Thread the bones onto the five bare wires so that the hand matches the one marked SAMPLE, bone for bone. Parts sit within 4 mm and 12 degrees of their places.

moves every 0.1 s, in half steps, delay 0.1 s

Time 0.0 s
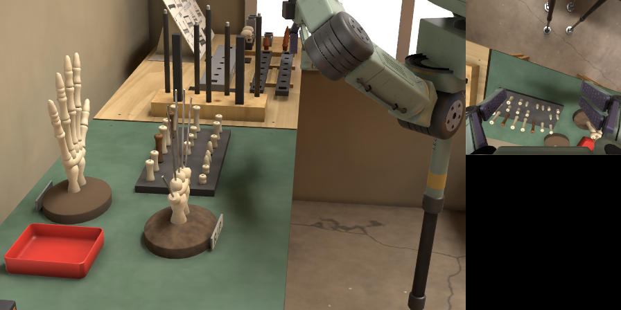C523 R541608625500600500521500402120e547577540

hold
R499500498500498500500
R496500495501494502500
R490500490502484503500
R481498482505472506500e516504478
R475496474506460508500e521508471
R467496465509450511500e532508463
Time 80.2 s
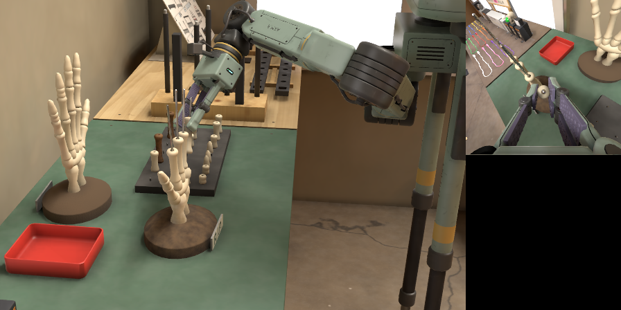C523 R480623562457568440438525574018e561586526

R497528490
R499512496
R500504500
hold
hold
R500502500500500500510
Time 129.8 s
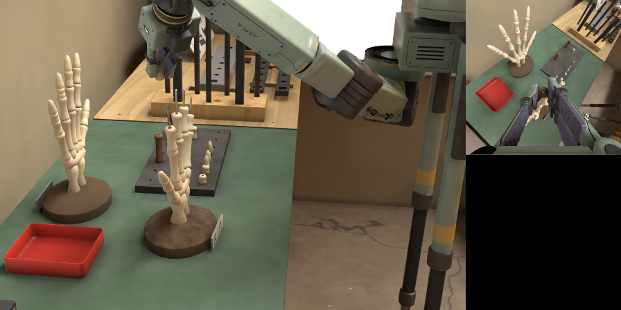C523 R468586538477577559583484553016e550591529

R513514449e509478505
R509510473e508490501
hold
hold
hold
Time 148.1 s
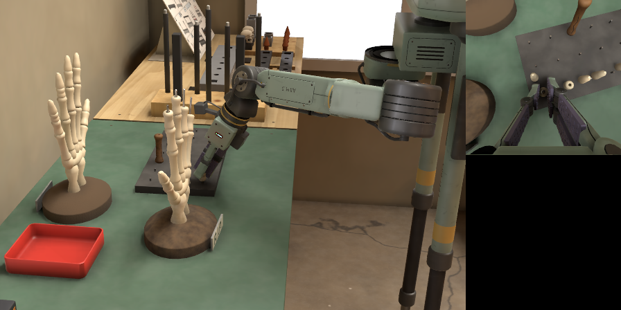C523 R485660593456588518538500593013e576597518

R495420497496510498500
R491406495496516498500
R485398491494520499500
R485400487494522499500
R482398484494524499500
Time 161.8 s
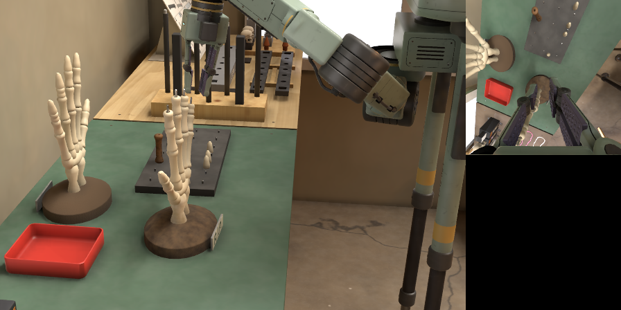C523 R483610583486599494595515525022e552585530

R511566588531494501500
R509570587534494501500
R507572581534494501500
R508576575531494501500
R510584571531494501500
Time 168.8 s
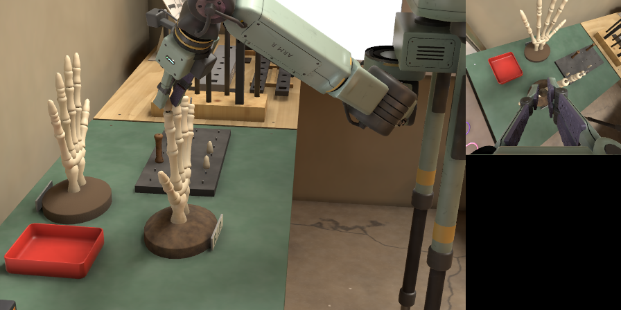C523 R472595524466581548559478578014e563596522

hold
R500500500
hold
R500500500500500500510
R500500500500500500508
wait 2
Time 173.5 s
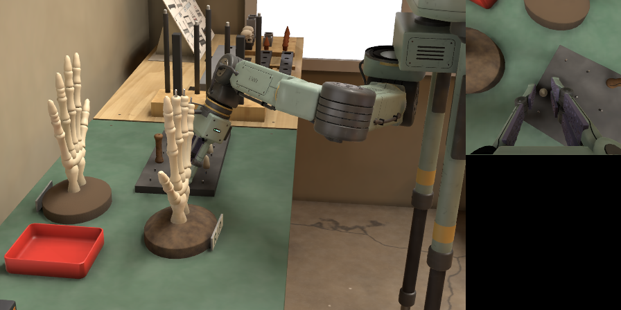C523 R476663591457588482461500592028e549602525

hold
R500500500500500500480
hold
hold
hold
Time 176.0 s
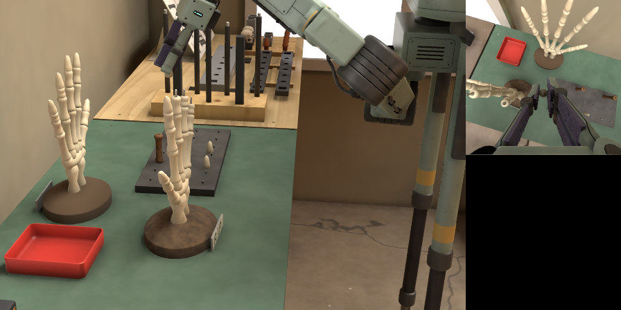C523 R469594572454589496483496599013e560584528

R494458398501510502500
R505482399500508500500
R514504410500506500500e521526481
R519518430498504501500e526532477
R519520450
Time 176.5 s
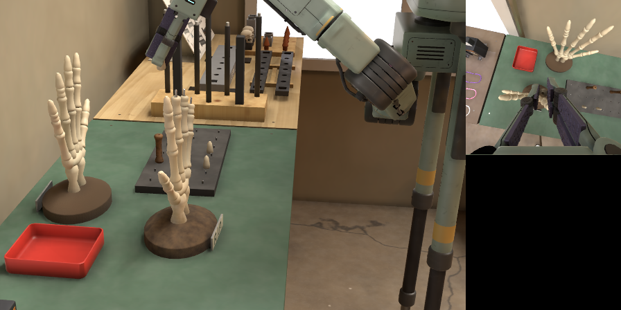C523 R468584545454589502494494600013e564587525

R511512476
R503504495
hold
hold
R510502500
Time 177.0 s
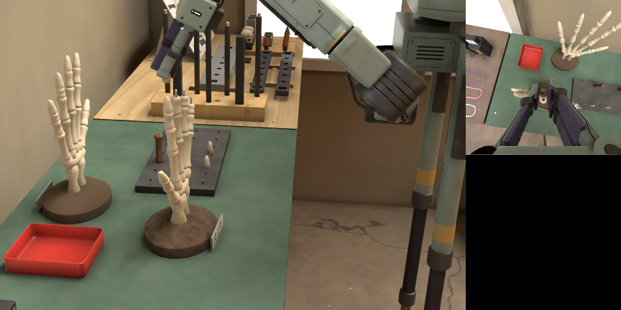C523 R471586539454589502495495600013e567590523

R520504502
R521508501
R515510503502502499500
R507512502
R503514500
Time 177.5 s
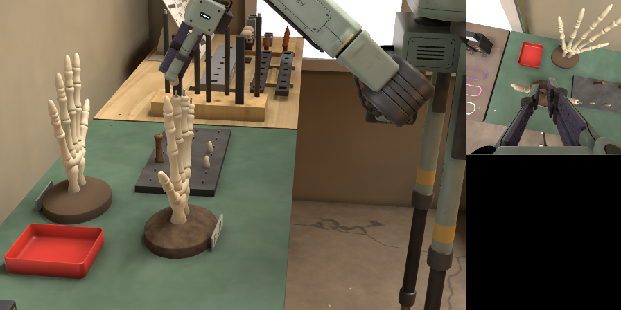C523 R475588539454589502495495600013e571592521

R500516500
R500518500
R498518501
R498516501
R501510502
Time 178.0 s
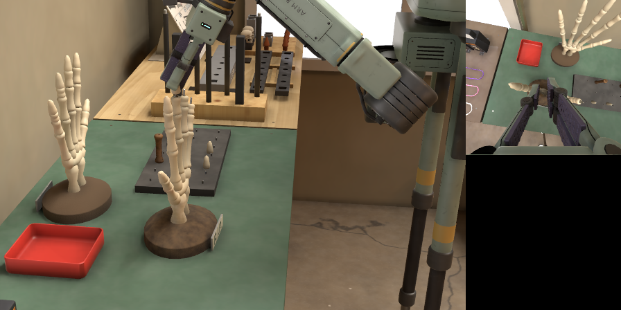C523 R475592539454589503495494600013e572594520

hold
hold
R500500500
R500500500500500500510
hold
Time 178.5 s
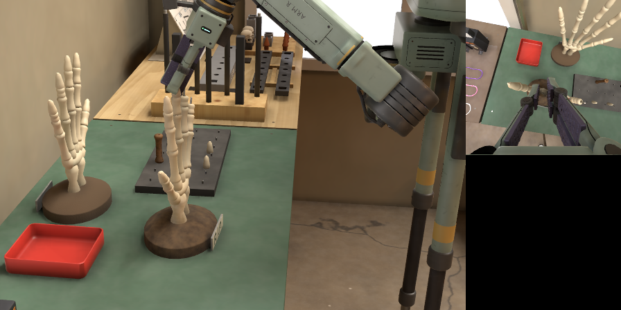C523 R475594539454589503495494600013e572595520

hold
hold
R500498500
R499484498
R500466500
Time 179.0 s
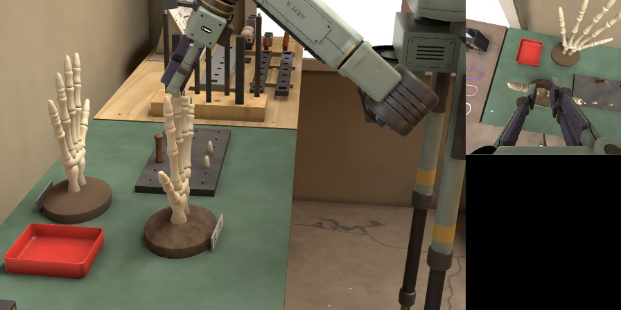C523 R475593539454589503495494600024e572595520

R503448510
R504446528500496500504
R507474558498486501500
R511512585498478501500
R512538597499472498500
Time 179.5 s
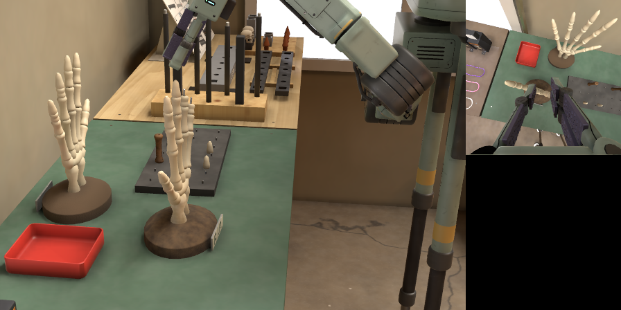C523 R476584548454589499488495599028e570587523

R513550594499468498500e485492507
R514556593499466498500e472496509
R512560590500464500500e463494514
R511562585500462500500e451494518
R511566585500462497500e443490524
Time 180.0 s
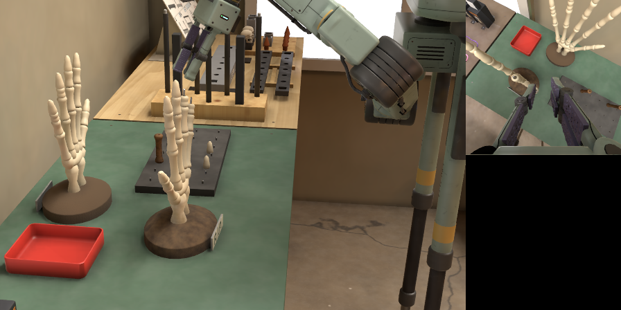C523 R480598573457589483458497591028e566584526

R512566577500464497500e442488530
R512568577499464498500e442482536
R512572577499462498500
R511576575500462500500
R511580573500462500500
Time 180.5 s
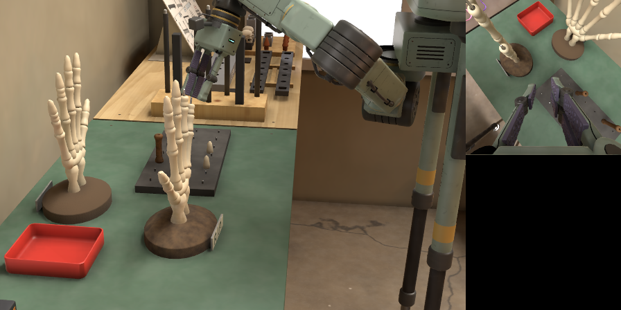C523 R483617594466589468430499571028e550579535

R511580565500464500500e424506552
R511588563502466499500e413534551
R509594557500468497500e421536549
R507588545500472500500e439526545
R506580533500478500500
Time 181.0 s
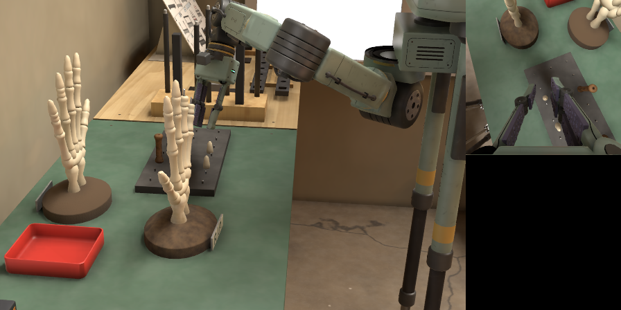C523 R486640610479588458411500545028e530581549

R503570520500486500500
R500552510
R501528504
hold
hold
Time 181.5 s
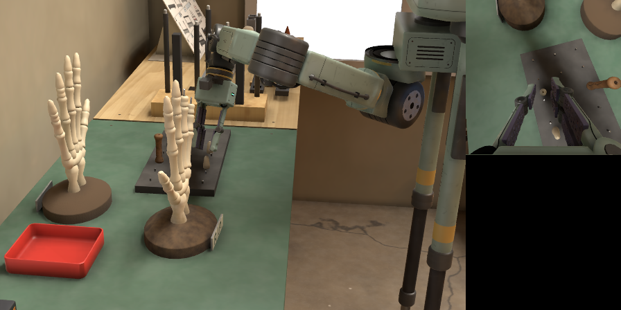C523 R486654614482588456407500537028e522587555

R500500500
R500504500
R499516498
R500530497502500499500
R500538497
R499538498
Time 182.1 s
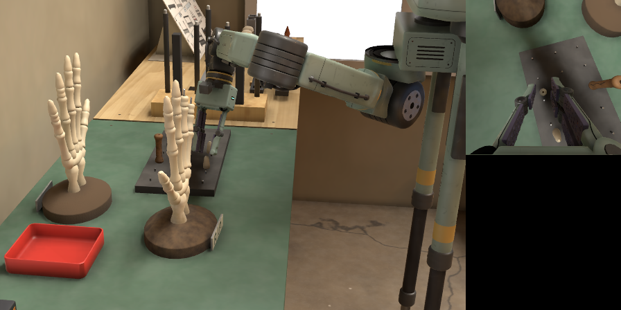C523 R486658614482588457407500538028e521588555

R498524501
R501514502
hold
hold
R500500500500500500480
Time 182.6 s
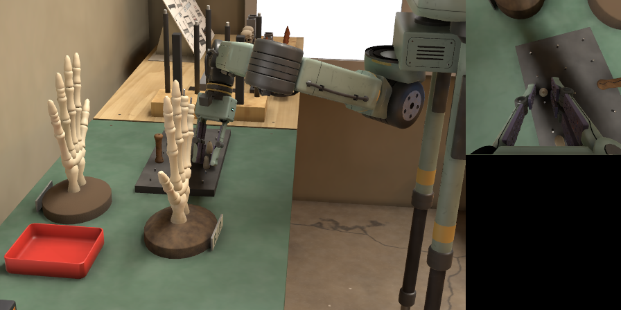C523 R486664614483589457407500538028e520591555

hold
hold
hold
hold
hold
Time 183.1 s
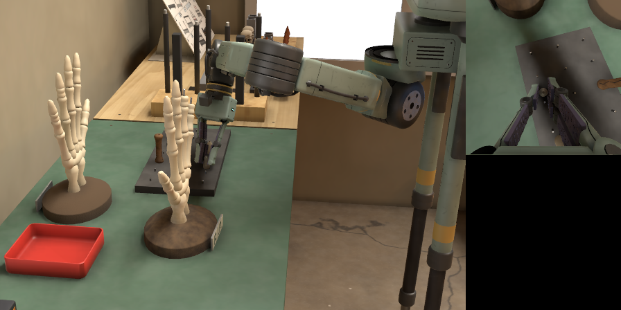C523 R486664614483589457407500538015e520591555

R500496500
R500486500
R499470498
R499452496500502500500
R498438491498506501500
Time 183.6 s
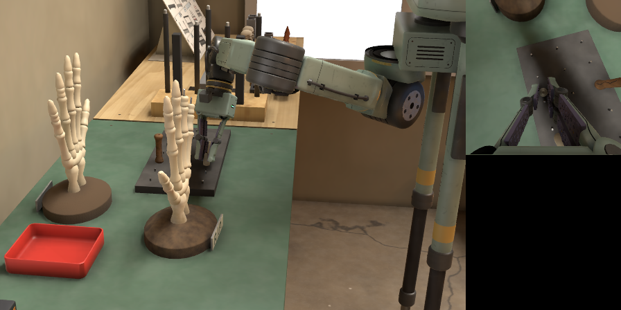C523 R486662614483589457407500538014e521589555

R496420482497512500500
R493410472496518498500e540468476
R489408460494522499500e547474469
R489410453494526499500e551476465
R489414447494526499500e552484462
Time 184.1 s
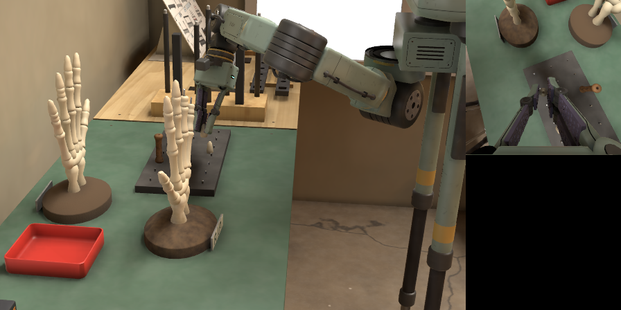C523 R485639608477588458413501550014e530581549

R487416441492528499500
R483420437492528499500
R484422434493528498500
R484424428494530499500
R485426426493530501500
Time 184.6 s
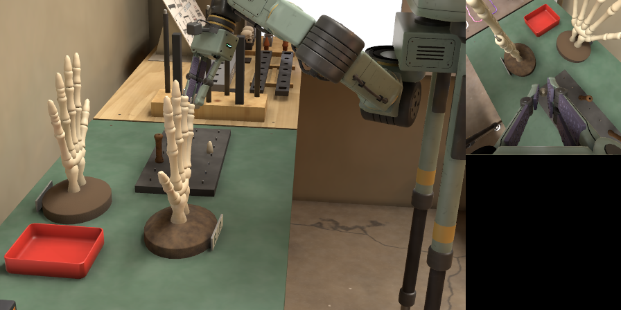C523 R481617593468586461429505570014e545579539

R484430424493528501500
R484434424493526501500
R484438418494526499500
R483444417494526499500
R484452421494522499500
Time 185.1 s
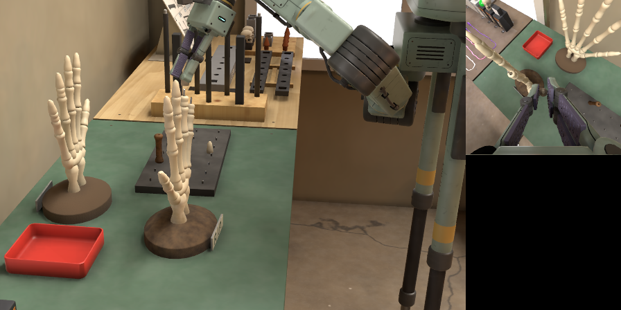C523 R477598572458584466450509586014e558581530

R488464426494516499500
R493484439496510501500
R497500454
R499504476
R499502493
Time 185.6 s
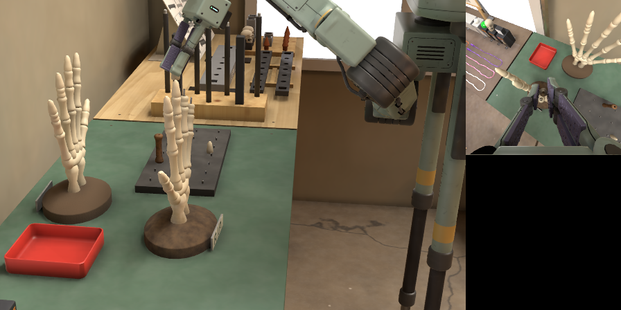C523 R474591554454583469461512591014e565585526

hold
hold
R511502507e500506497
R521504514
R521508511
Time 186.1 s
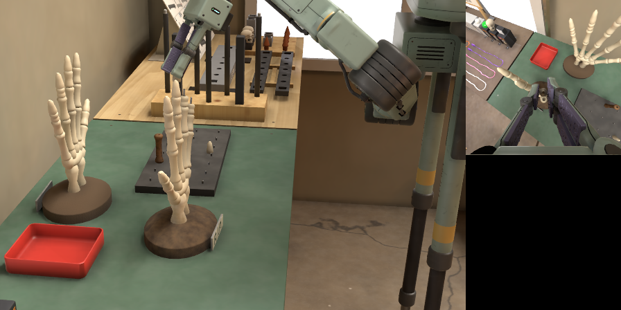C523 R476591554454583469461512591014e565586525

R517510505500500500500
R508514501
R502514499
R499516498
R499518498
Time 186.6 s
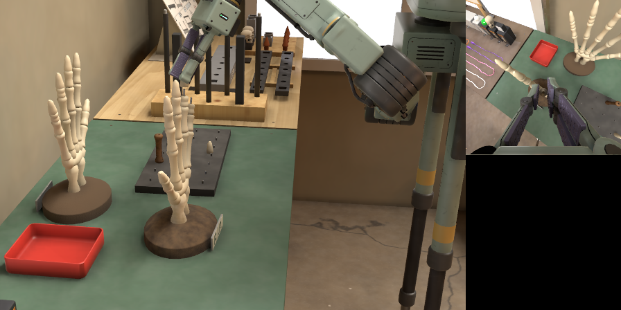C523 R478594555454583469461513591014e567588524

R500518497
R500516497e513498497
R499510498e513492500
hold
hold
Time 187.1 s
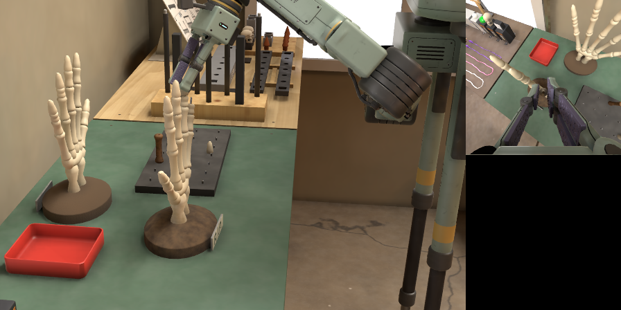C523 R478598555454583469461513591014e569588523

hold
R500500500500500500510
R500500500500500500509
hold
hold
R501490502
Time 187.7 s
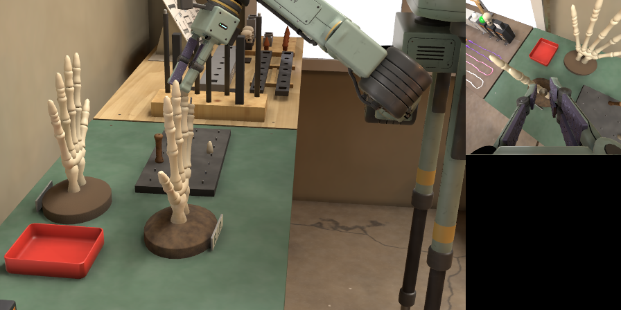C523 R478598555454583469461513591023e569588523

R501472504
R504464518500502500500
R505470539499504498500e483480514
R508490565499510498505e466496512
R509520589502518499500e462510507
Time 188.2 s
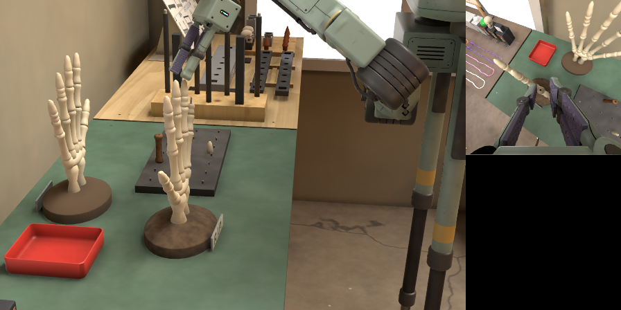C523 R479592559454583470463513592023e567584525

R511542601503526498500e464520503
R509550602505532496500
R511552601505536496500
R511556601506538495500
R511558598506538495500
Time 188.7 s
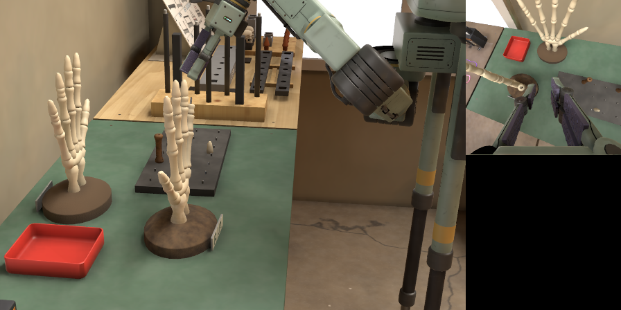C523 R482602584450585483486511598028e557589527

R510562597506538495500
R510564594506540495500
R509568592506540495500
R509570589505538496500
R509574587505538496500e451552513
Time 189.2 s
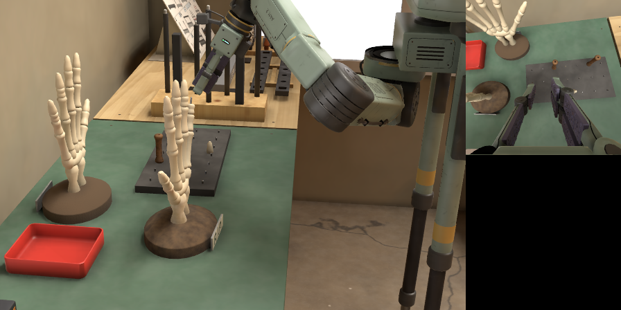C523 R484617608451587503518507598028e546598529

R510578581506538495500e453562514
R509584577506536495500
R508586565505532496500
R507588551504528499500
R506580536504520499500
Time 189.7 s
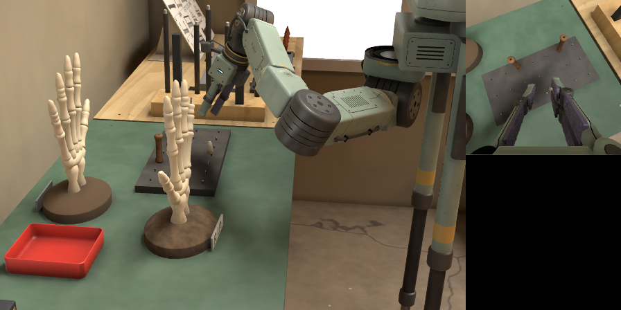C523 R487638630459588522550502587028e534612533

R502566519502510499500
R501544507502504499500
R501518502
hold
R500500500
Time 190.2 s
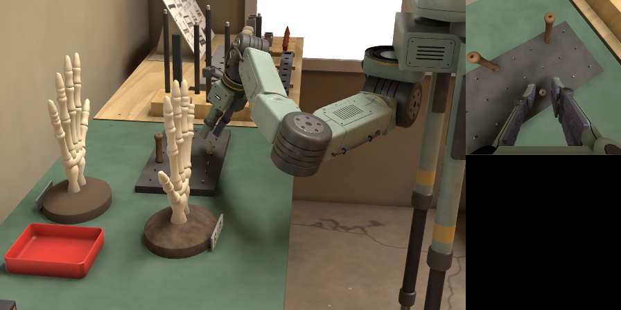C523 R488654636463588529560500580028e532621533

hold
hold
R499516498
R498530497
R498538497
R499536498498500501500
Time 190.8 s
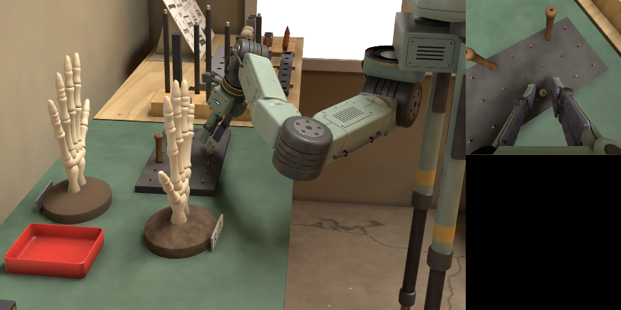C523 R488659636463588529560500580028e533623533

R500524500
R500514500
hold
hold
hold
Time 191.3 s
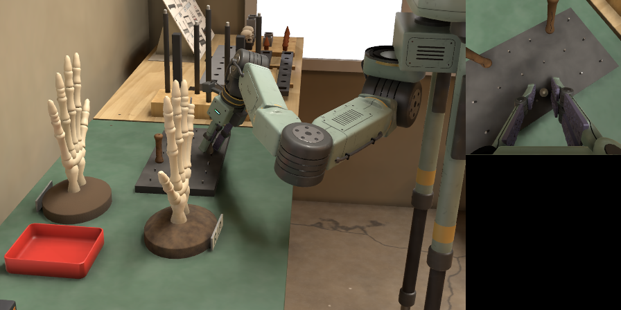C523 R487663636462588528560500580028e533626533

R500500500500500500479
hold
hold
hold
hold
hold
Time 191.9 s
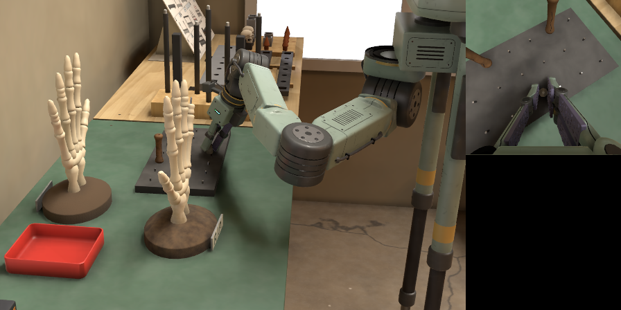C523 R488663636462588528560500580015e533626533

R500492500
R500478500
R499460498500502500500
R499444496497504500500
R498428484493508498500
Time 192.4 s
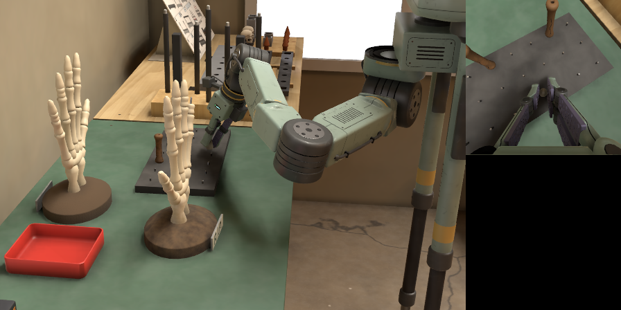C523 R487659636462588528561501579014e533623533

R495418471490516497500
R491412456488520497500
R489412447486522498500e513464495
R489418440485526497500
R487422431483528498500
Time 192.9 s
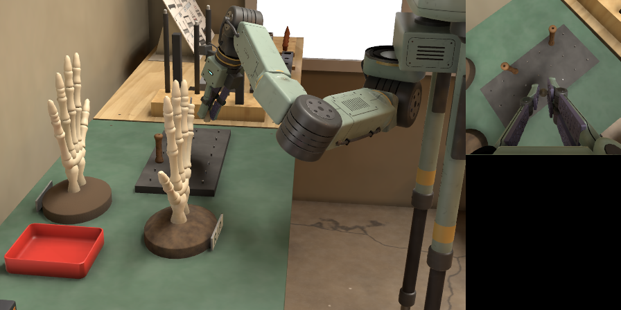C523 R486639628467591526570506571014e535612532

R486426427483526498500
R487428421482526496500e528450493
R486432417482528496500e539436492
R487436416482528499500e549430492
R488440413482526499500e542444495
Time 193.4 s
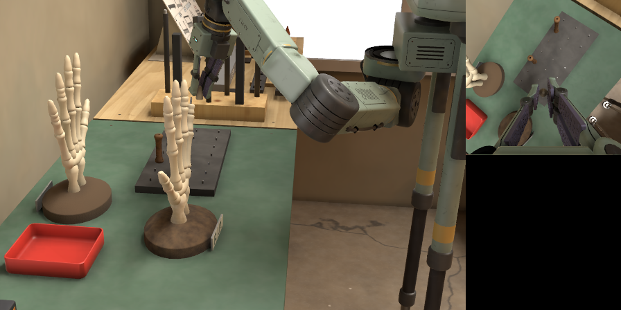C523 R482617607476595518587513547014e542601530

R488444410483524498500e537452499
R489452412485520497500e539456498
R493462417488518497500e530472497
R499476427492514499500
R502490440
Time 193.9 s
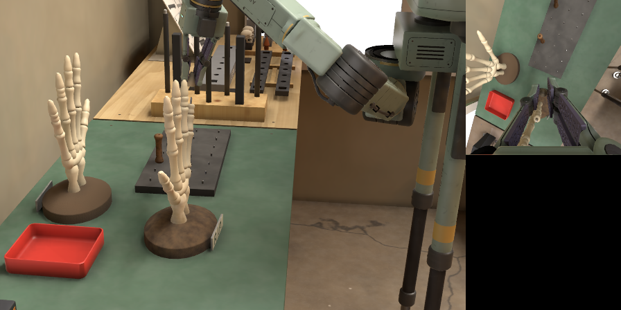C523 R480604586480597511595516527014e552589529

R503498462496502501500
R502500483
hold
hold
R501500489e512494499
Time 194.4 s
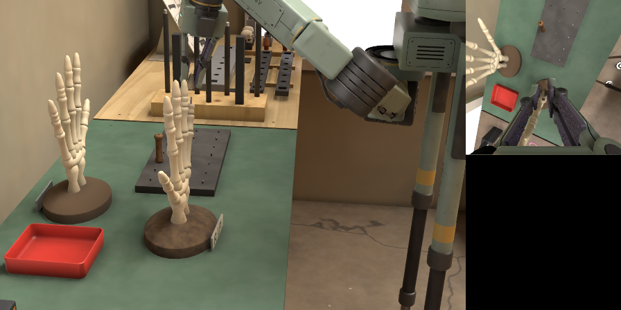C523 R480602575481598508596517522014e556589527

R504498479502500499500e522490496
R506500478e523490494
R504504482e522492496
R501510489
R499512493
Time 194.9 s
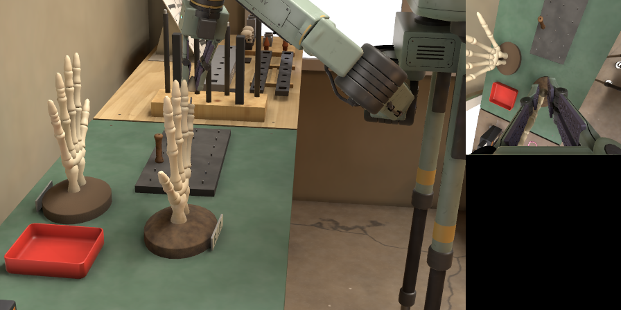C523 R481602572481598509596517522014e560587526

R498514494
R499516493
R499516493
R498516494
R499510496
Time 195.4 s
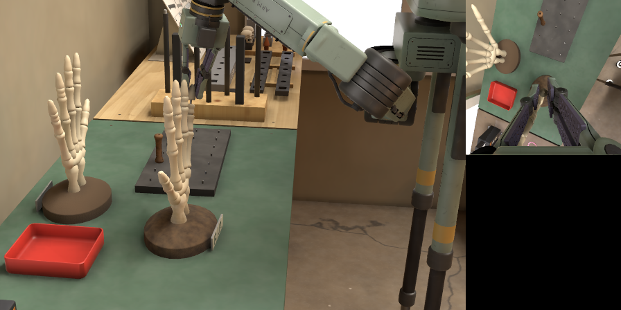C523 R481606569481598509596517522014e561590525

R500504500
hold
hold
R500500500500500500510
R500500500500500500509
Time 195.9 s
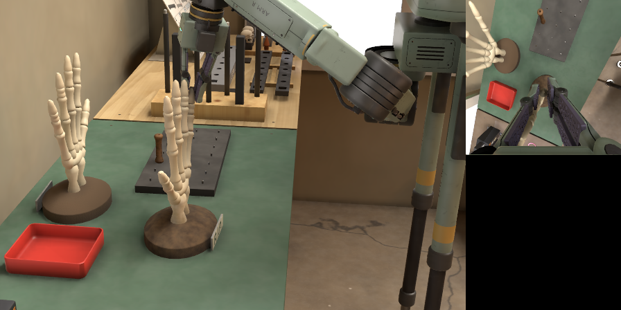C523 R481607569481598508596517522014e561590524

hold
hold
R501492504
R503476510
R500458520
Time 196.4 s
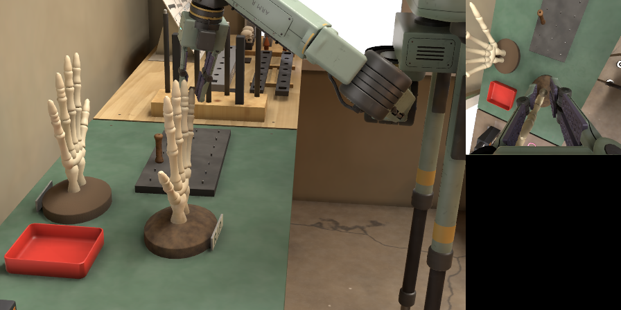C523 R481606569481598508596517522023e561590525

R493446533
R477450548
R455460566
R438472577
R430482580
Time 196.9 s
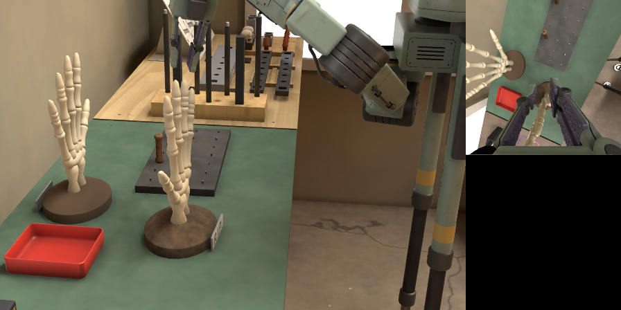C523 R474594582482598509596516522023e553581533

R430488576501498502537
R433490573
R443494560498500501500
R453494550
R469496532500500503500
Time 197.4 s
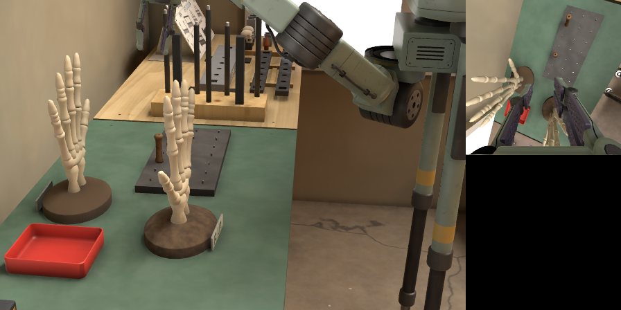C523 R457591601482598508596516522043e535575550

R487498513
hold
R500500500
hold
hold
